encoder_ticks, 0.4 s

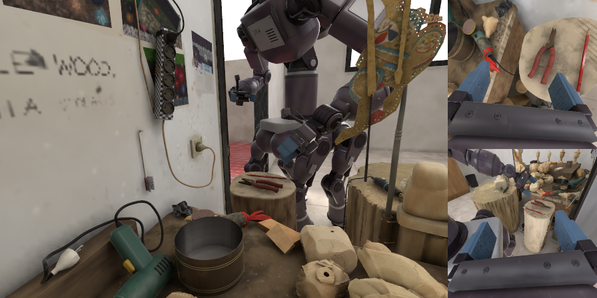R joints -11 34 -15 132 -72 51 -108, 298 -114 275, 16 99 -7, 98 -15 10, 94. L joints -9 34 4 111 53 -16 117, 433 402 122, 77 -20 -61, -56 -67 -48, 94. Torso joints 93. Camera 868 974 342, -36 -89 -26, -92 39 -6
1924,2430,1872,3544,1225,2629,819,94,1942,2437,2088,3315,2654,1869,3374,94,93

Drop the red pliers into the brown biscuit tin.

1925,2431,1873,3550,1224,2627,820,94,2039,2323,2205,3280,2640,1603,3293,94,91
